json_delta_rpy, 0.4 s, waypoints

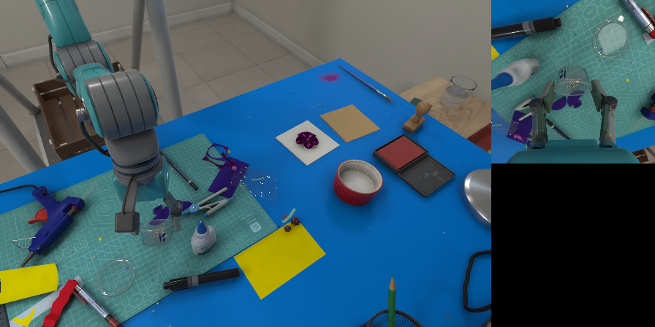R 934 -14 43, 14 -7 -99, -45 -89 0, 58. Camera 1226 -34 510, -53 37 -76, 55 84 3

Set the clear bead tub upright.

{"arm": {"position": {"x": 2.0, "y": -3.8, "z": -3.1}, "rotation": {"roll": 4.0, "pitch": 8.2, "yaw": -0.2}, "grip": 0.58}}
